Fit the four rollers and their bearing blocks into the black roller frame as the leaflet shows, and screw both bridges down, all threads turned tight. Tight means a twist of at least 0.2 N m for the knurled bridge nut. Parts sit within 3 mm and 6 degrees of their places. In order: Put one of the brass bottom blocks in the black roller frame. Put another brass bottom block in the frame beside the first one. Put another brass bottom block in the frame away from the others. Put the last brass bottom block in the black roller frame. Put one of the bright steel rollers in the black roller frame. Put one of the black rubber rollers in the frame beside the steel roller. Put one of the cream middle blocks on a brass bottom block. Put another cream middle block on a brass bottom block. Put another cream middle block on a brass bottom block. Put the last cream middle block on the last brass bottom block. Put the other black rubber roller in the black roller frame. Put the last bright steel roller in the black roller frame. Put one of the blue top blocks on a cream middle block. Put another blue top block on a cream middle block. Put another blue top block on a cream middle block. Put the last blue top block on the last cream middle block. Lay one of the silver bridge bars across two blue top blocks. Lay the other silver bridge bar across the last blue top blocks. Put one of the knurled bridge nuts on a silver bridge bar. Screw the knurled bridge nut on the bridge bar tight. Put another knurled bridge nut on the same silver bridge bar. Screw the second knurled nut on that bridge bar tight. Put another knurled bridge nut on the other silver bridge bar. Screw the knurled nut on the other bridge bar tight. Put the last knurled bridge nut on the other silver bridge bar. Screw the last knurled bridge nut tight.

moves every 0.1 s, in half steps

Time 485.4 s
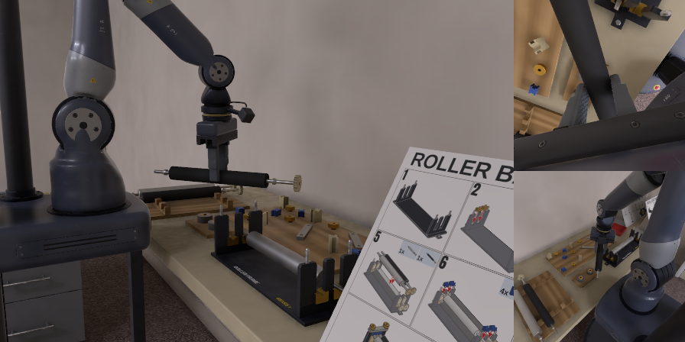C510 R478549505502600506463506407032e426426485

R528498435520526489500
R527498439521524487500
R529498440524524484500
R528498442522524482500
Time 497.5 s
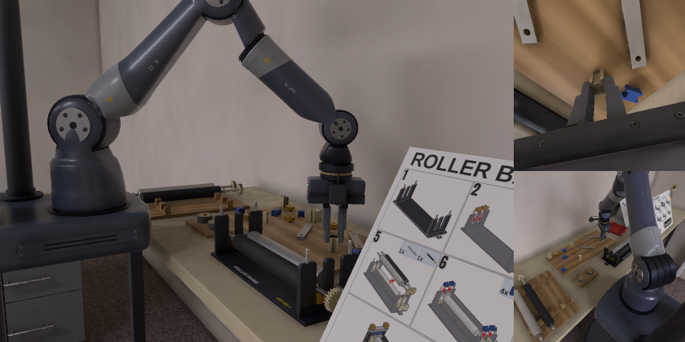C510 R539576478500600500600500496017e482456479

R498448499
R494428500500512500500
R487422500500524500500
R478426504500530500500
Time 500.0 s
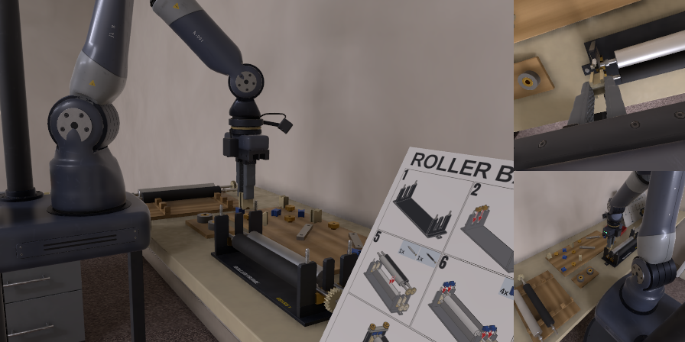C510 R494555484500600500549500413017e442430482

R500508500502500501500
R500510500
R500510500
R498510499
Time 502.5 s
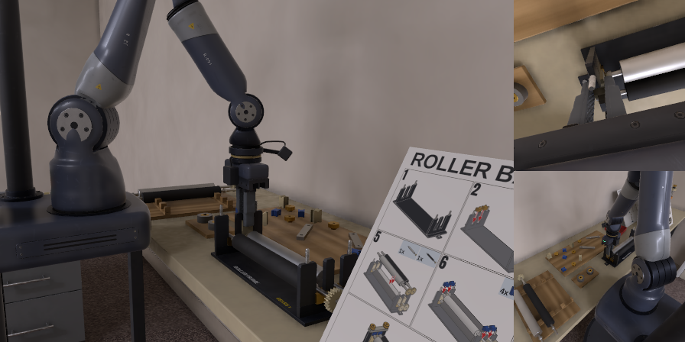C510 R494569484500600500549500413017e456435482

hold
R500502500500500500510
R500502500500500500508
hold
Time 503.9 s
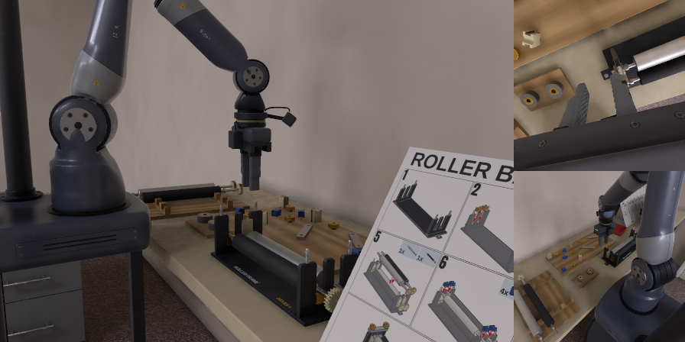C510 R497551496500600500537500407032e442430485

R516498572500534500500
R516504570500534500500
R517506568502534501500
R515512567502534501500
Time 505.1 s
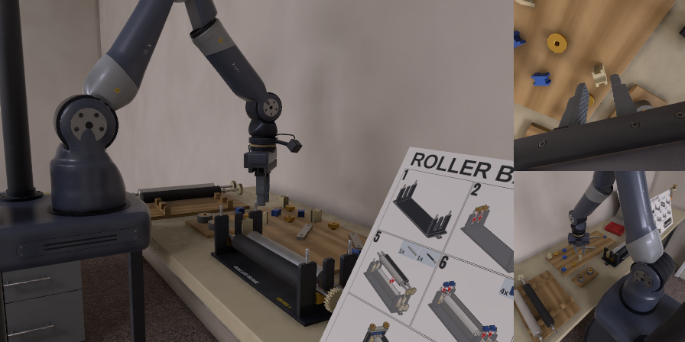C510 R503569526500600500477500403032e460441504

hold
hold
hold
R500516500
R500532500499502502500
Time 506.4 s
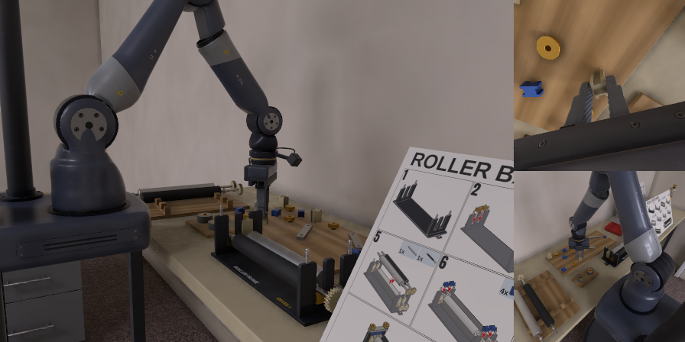C510 R503576526499600500476499403017e465445507

hold
hold
hold
R499476498
R499452498501498498500
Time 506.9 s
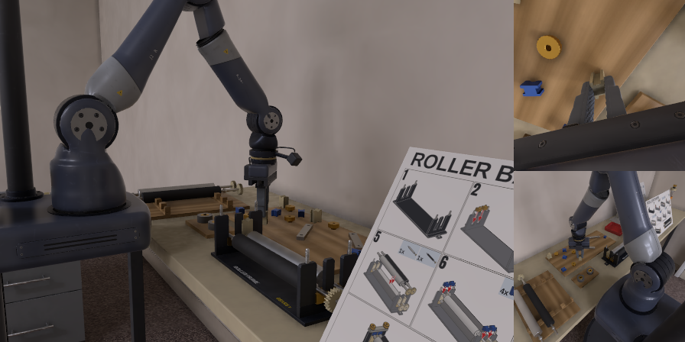C510 R503574526500600500476500403017e464444506

R498428493500492500500
R494416486500484500500
R488414471500474500500
R482422455500468500500
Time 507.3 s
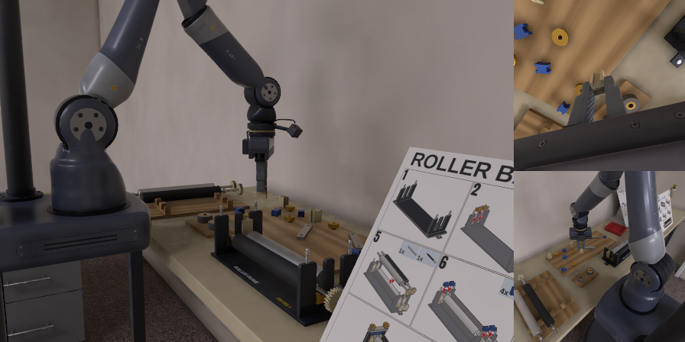C510 R502557523501600500489500401017e452435499

R480440442499466502500
R475456432499466502500
R472472427500468500500
R471482422500466500500
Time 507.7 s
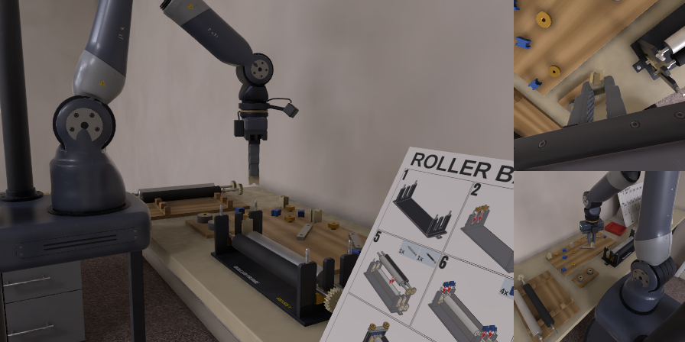C510 R497547509500600501514500401017e440429490

R471492418499466502500
R469498415499466502500
R471506416498468499500
R472512420498472499500
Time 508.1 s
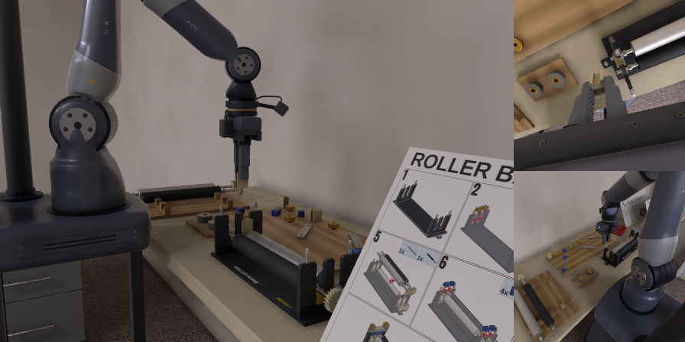C510 R491546490500600501539501408017e433427484

R476524434498478499500
R483532453498486499500
R491534474
R497528491
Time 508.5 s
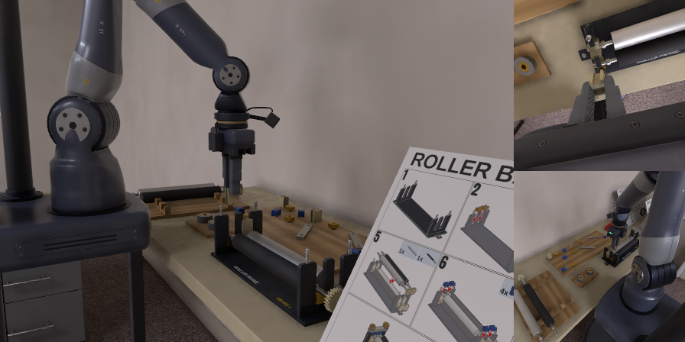C510 R487552480500600500549500413017e435428481

R501516498500500500500
hold
hold
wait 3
R502500501
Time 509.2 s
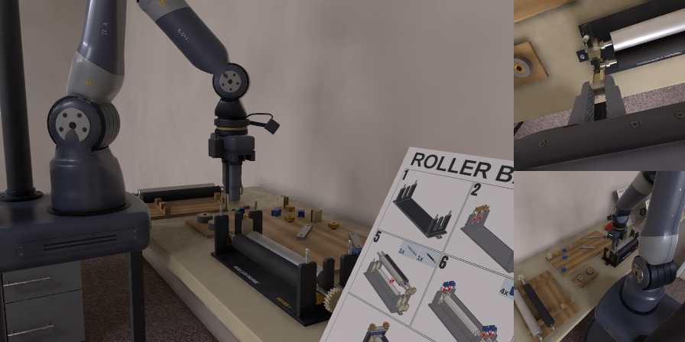C510 R487555480500600500549500413017e437428481

hold
hold
hold
R501502498
R501506498
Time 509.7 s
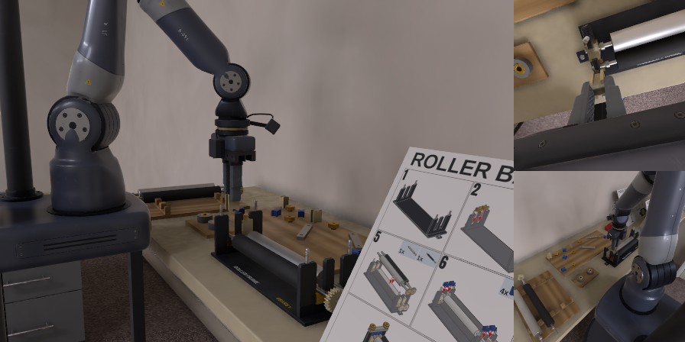C510 R487555480500600500549500413017e438428481

R500508500500502500500
R498510499
R498510499
R498510499
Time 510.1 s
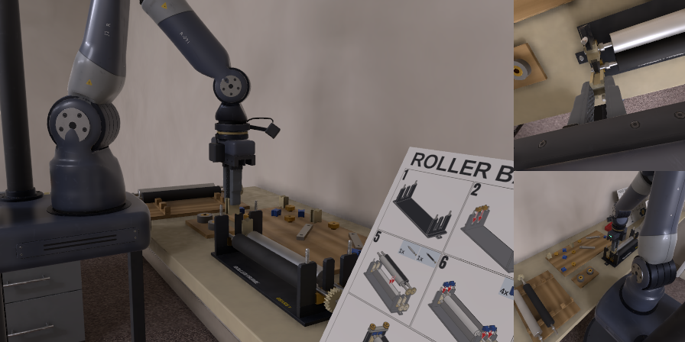C510 R487557480500600500548500412017e440429481

R500512500
R500512500
R501510498
R501510498
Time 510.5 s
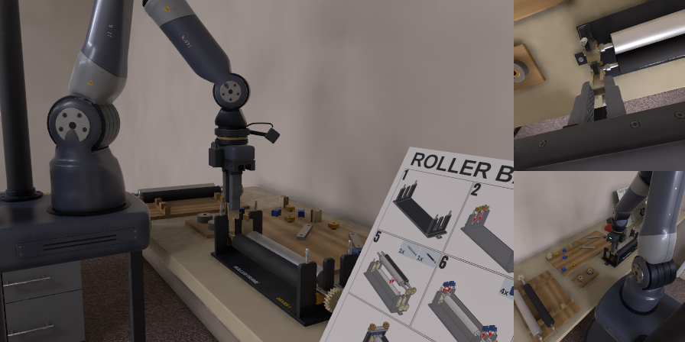C510 R487559480500600500548500412017e442430481

R501510498
R500512500
R500512500
R500510500
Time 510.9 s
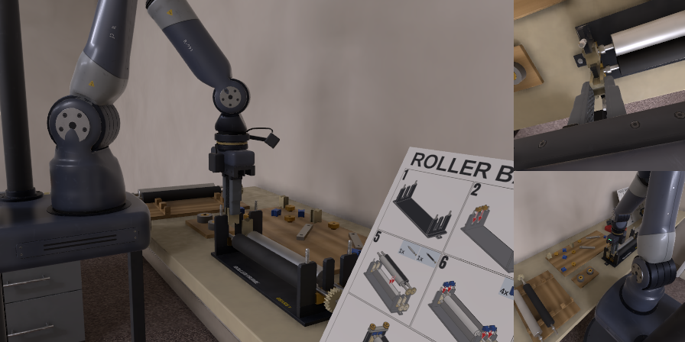C510 R487562480500600500548500412017e445431480

R500510500
R501510498
R501510498
R500510500
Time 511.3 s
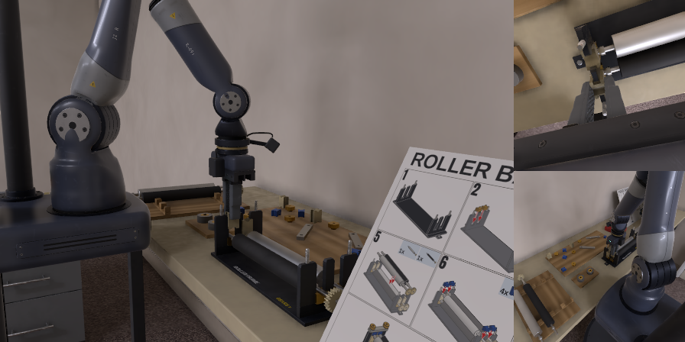C510 R487564480500600500548500412017e447432480

R500510500
R500512500
R500512500
R501510498
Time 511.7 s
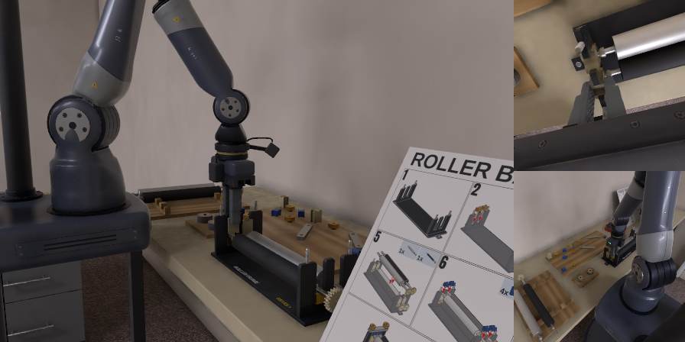C510 R487567480500600500548500412017e450433480

R500510500
R500510500
R500508500
hold
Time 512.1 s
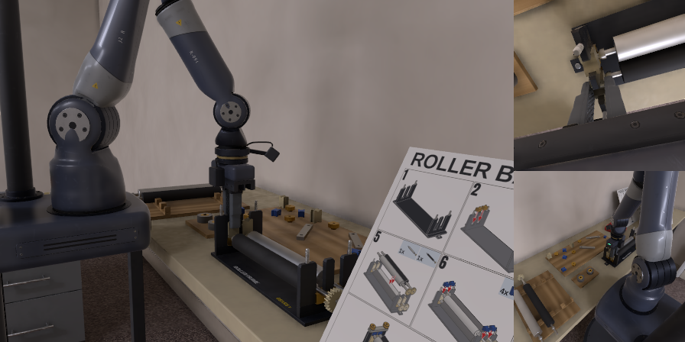C510 R487569480500600500548500412017e452434480

hold
R500502500500500500510
R500502500500500500508
R500500500
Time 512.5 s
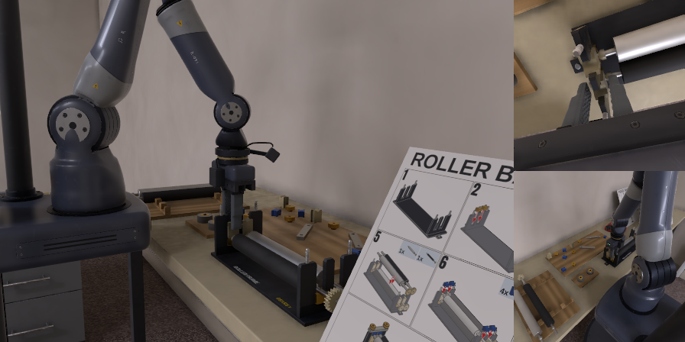C510 R487569480500600500548500412026e453434480

hold
hold
hold
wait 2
R500476500
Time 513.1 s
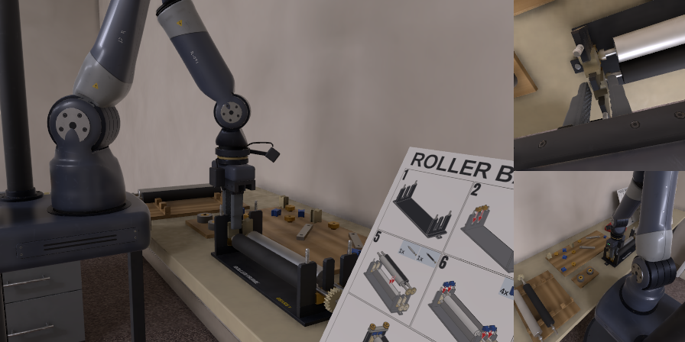C510 R487569480500600500548500412025e452434480

R502450501500500500507
R510432509
R522428523
R542446546
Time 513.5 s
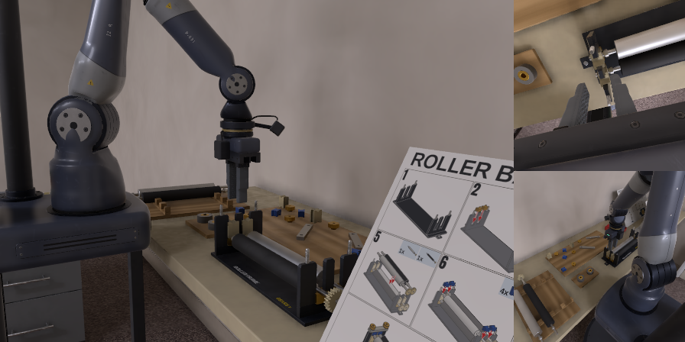C510 R491554483500600500548500412032e440429482

R564468565
R573488575
R571496574500502500500
R571500576
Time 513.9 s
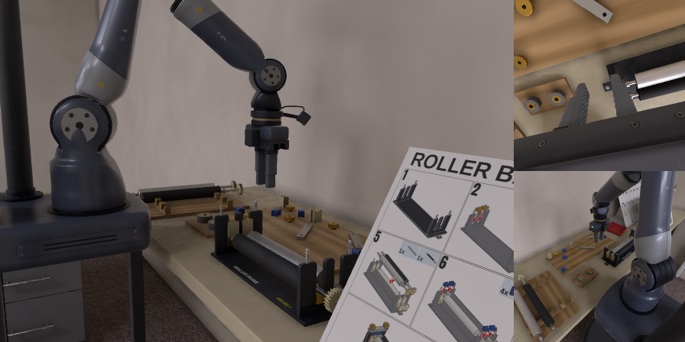C510 R506551500500600499548499412032e447432487

R571502576502502499500
R571502574
R571504574
R571510574500502500500
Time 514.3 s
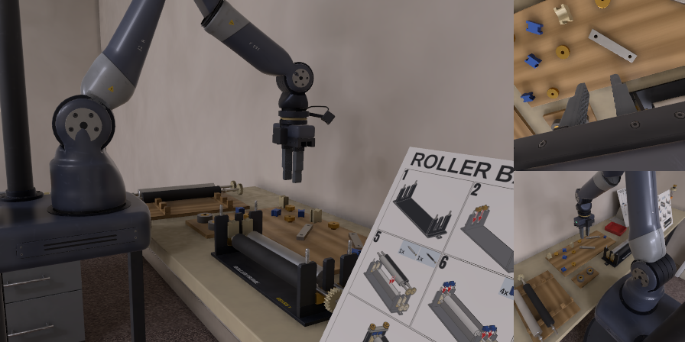C510 R522552517500600500547500412032e459439495

R570518574
R563530567501502498500
R557542559
R540552541
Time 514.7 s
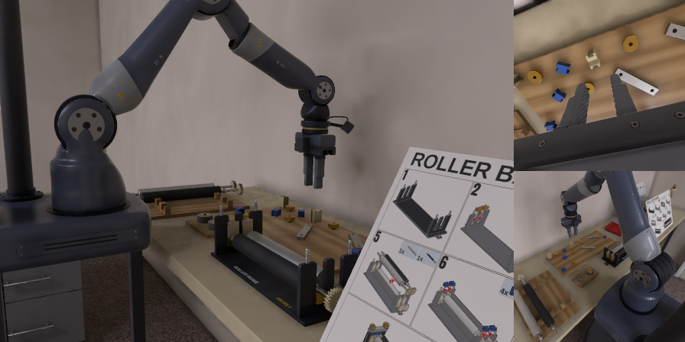C510 R536560531500600499546500411032e472450505

R522552523
R508544509
R500532500
R499516498
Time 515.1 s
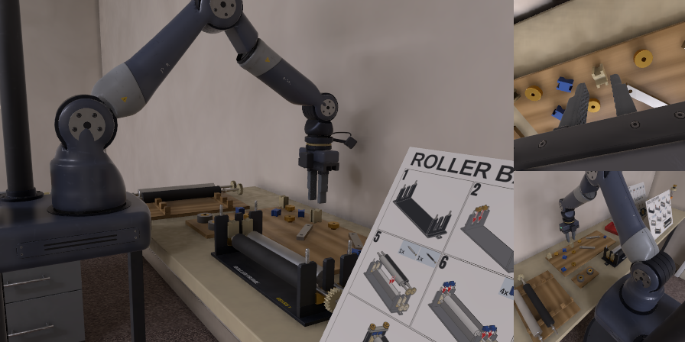C510 R537569534500600500546500411032e477457508

hold
hold
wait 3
R497496497
hold
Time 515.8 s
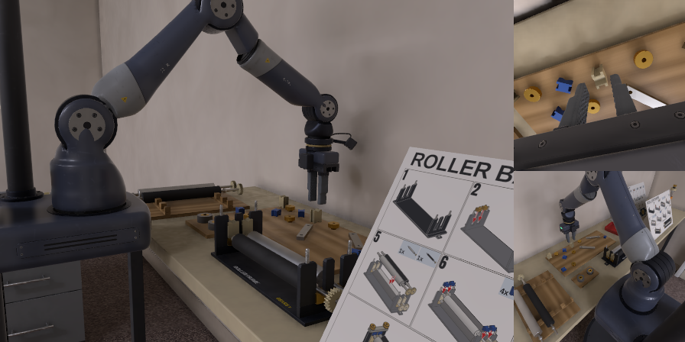C510 R537569534500600500546500411032e478457508

hold
hold
R496518499500494500500
R496536499502486501500
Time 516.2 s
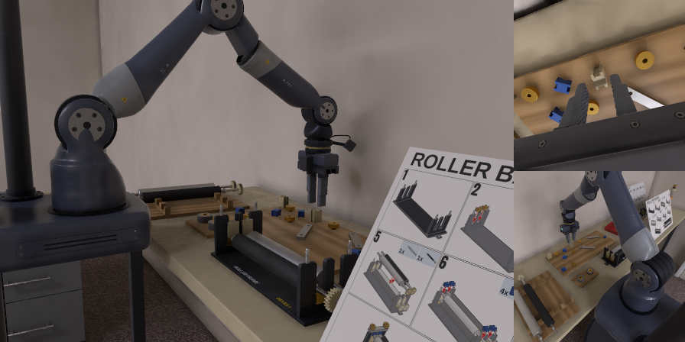C510 R537571533500600500549500413032e478457508

R496536499
R499526498
R499514498
hold
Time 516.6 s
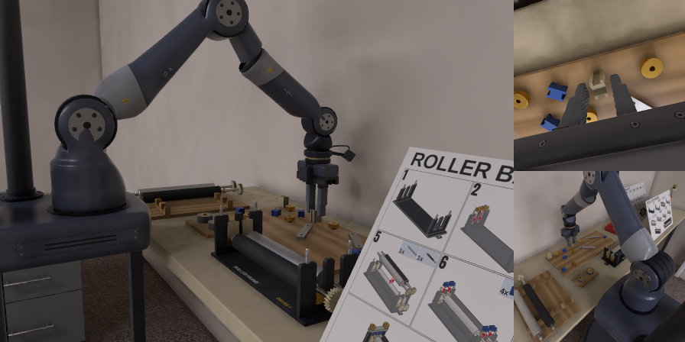C510 R537576533500600501551501414032e481460509

hold
R498498499500498500477
hold
hold
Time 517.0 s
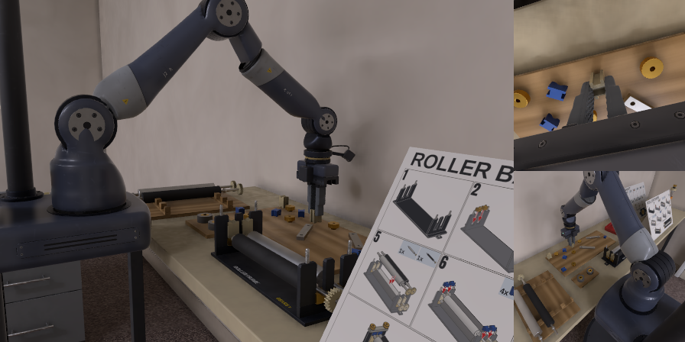C510 R537576533500600500552501415017e481460509

hold
hold
hold
R498476499
R499450498
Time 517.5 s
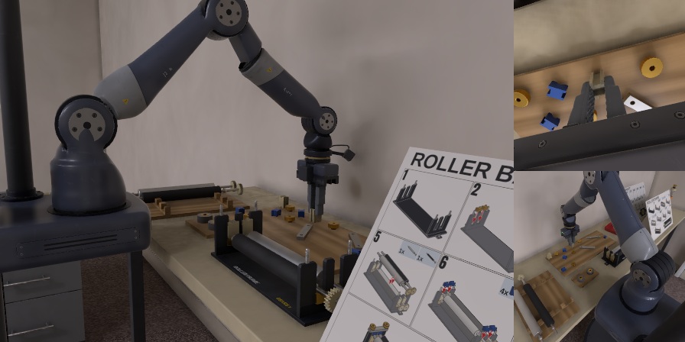C510 R537575533500600500552501414017e480459508

R500424492
R499410483500502500500
R496412465
R494420444
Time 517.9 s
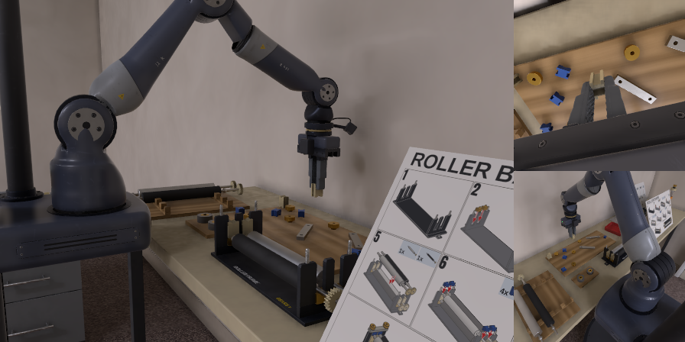C510 R537557529500600501551500414017e473450504

R495436421
R493456408
R493474400
R492488397
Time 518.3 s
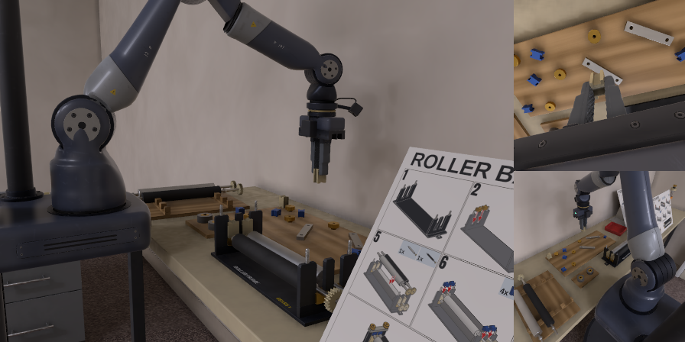C510 R536547510500600501551501414017e467443493

R492496395498502499500
R492498395
R492498397
R492500397
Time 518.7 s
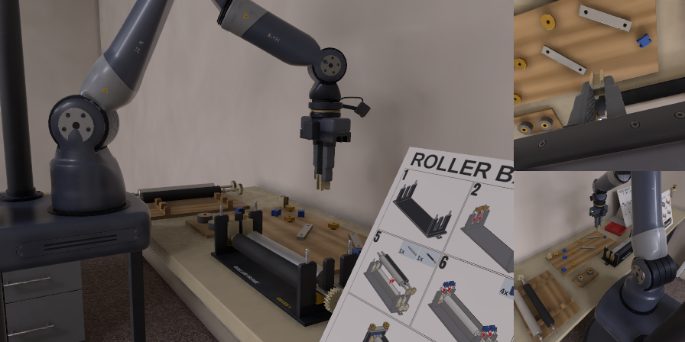C510 R534546487500600500550500414017e465441483

R492500397
R492500395500502500500
R492498395
R492498397
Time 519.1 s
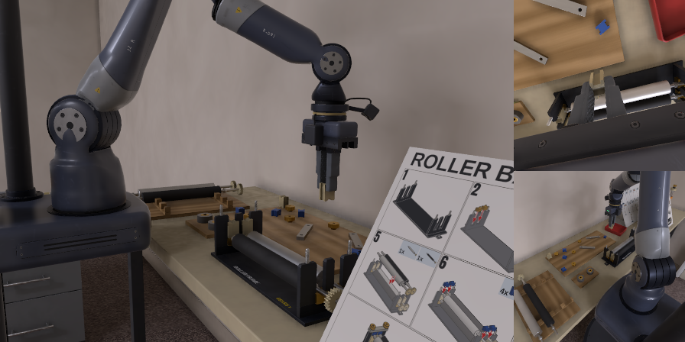C510 R533546464500600501550501413017e464441474

R492500397
R492500395
R494500398
R492500397
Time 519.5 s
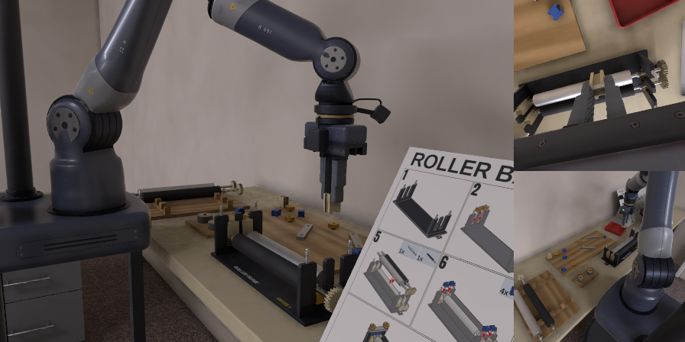C510 R532546441500600501550500413017e465443464

R492504403
R493510408498502499500
R493522427
R495530448
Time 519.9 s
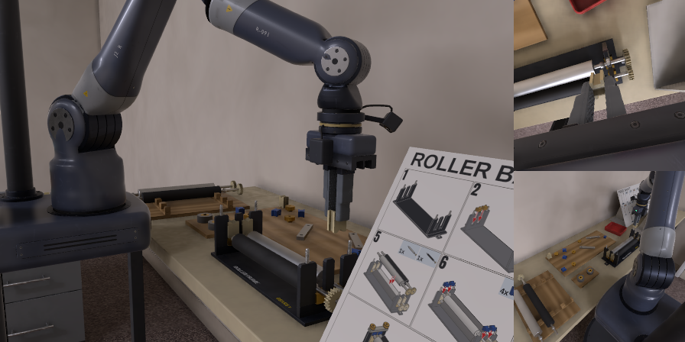C510 R531549422500600500549500413017e466447454

R498530472
R499528489
R500516500500500500500
hold
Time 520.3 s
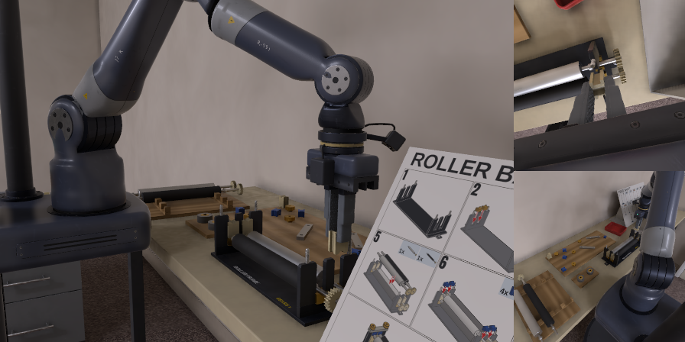C510 R531555418500600500549500413017e469450451

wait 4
R499498504
hold
hold
hold
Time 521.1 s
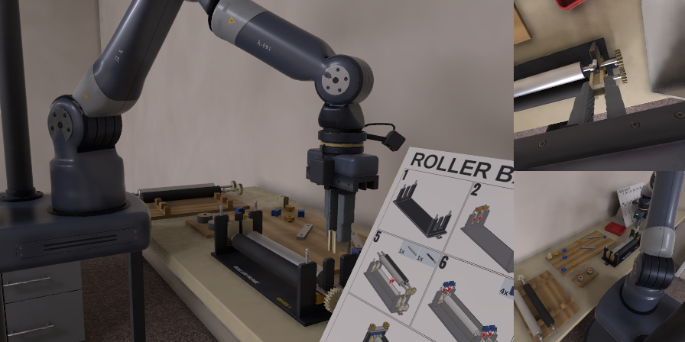C510 R531555418500600500549500413017e469450451

R498502499
R498506499
R500508500
R500508500
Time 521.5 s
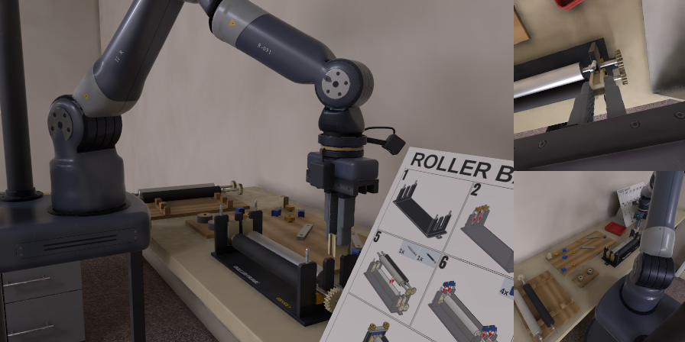C510 R531556418500600500549500413017e469451451

R500510500
R498510499
R498510501
R498510501
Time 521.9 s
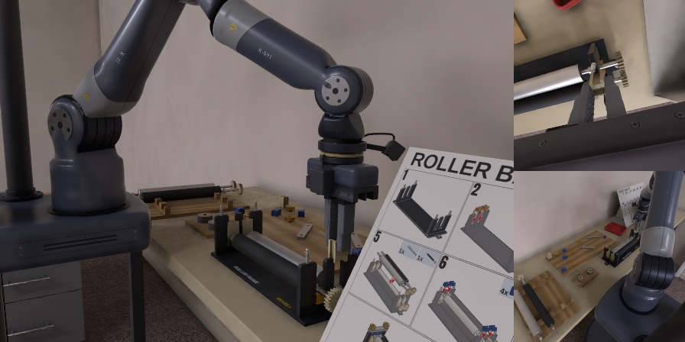C510 R531559418500600500549500413017e470452450

R498510501
R500510500
R500510500
R500510500
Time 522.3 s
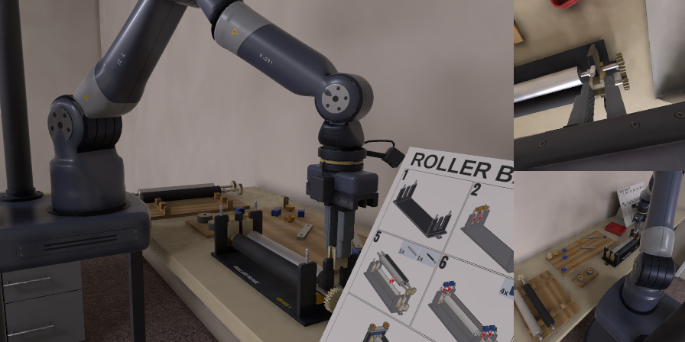C510 R531561418500600500549500413017e471453450

R498510501
R498510501
R498510499
R500510500
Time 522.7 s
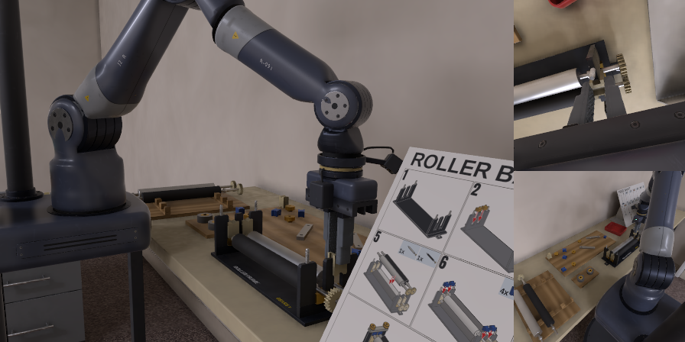C510 R531564418500600500549500413017e472454449

R500510500
R499510502
R498508501
R498508499
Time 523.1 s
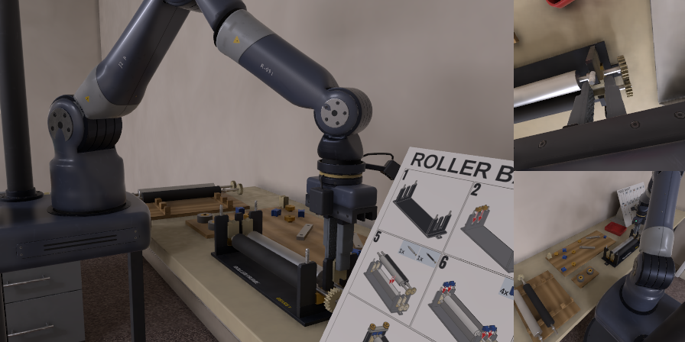C510 R531566418500600500549500413017e473455449

R500510500
R500510500
R499510502
R498510501
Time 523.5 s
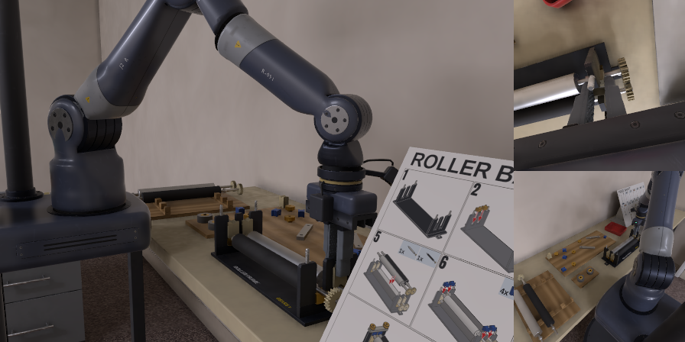C510 R531569418500600500549500413017e474456448

R498508501
hold
hold
R498502499500500500510
R498502499500500500508
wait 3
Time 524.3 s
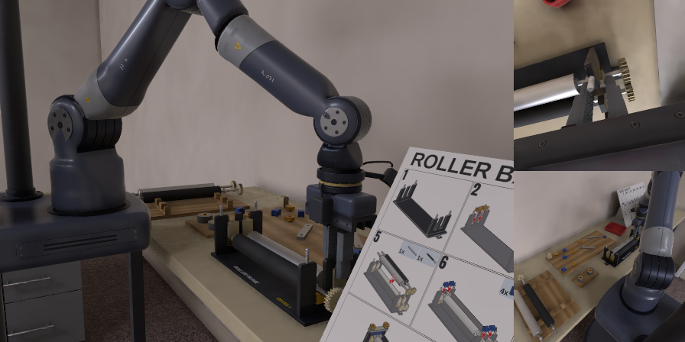C510 R531569418500600500549500413023e474457448

hold
R499496502
hold
hold
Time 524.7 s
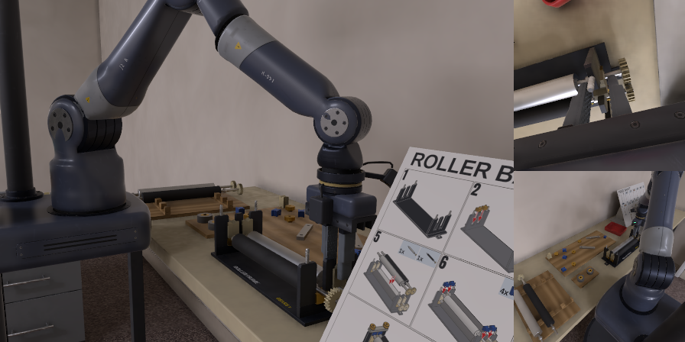C510 R531569418500600500549500413025e474456448

hold
R498474499
R499448504500498500507
R498428520
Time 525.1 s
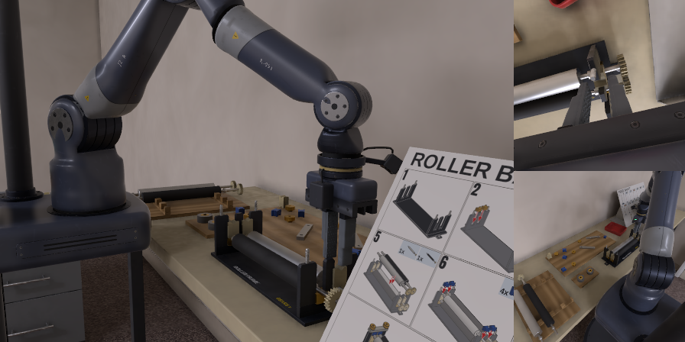C510 R531562419500600500550500413030e472454450

R496424541500496500500
R495442572500488500500
R494472596499478502500
R491488610499472502500
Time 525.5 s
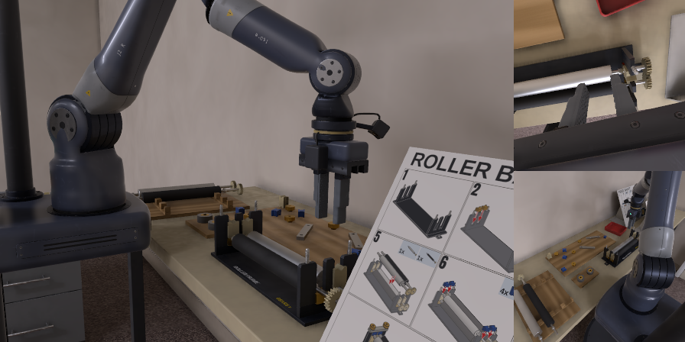C510 R530552436500600500560500420032e466445459

R491494612500472500500
R491498612500470500500
R491500610502468501500
R491498610502468501500
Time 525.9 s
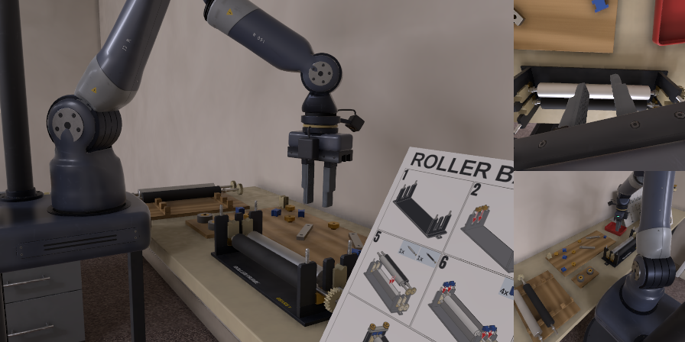C510 R528551457500600499574500433032e463441471

R491498610502468501500
R493498611501466498500
R491500610501466498500
R492500608502466501500
